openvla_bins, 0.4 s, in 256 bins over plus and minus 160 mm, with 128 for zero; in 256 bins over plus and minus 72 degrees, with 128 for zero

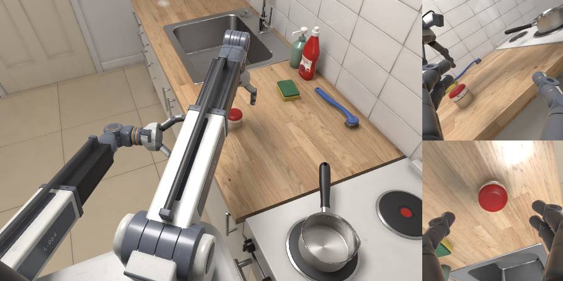R 80 -136 1069, 5 55 84, -99 -6 9, 104, tips 0 -61 145, 12 60 147, -12 60 147. L -75 -8 1002, 99 3 -12, -5 99 -12, 110, tips 0 64 146, 12 -63 146, -12 -63 147. Camera 1755, -4 -66 -75

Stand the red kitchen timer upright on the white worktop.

127 117 113 128 128 128 211 128 128 128 128 128 128 128 128 128 128 128 128 128 128 128 222 128 128 128 128 128 128 128 128 128
